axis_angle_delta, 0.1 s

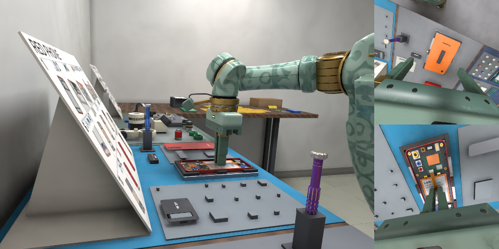R 475 -263 27, 0 0 -100, -15 -99 0, 8. L 535 224 234, 0 0 -100, 0 100 0, 110. Base. Camera 807 268 221, -40 -90 -18, -91 40 5

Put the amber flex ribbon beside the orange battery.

right position: 0.0 0.0 0.0; rotation: 0.10 -0.88 0.46 0.1; gripper: 1.2
left position: 0.0 0.0 0.0
base: 0.0 0.0 0.0
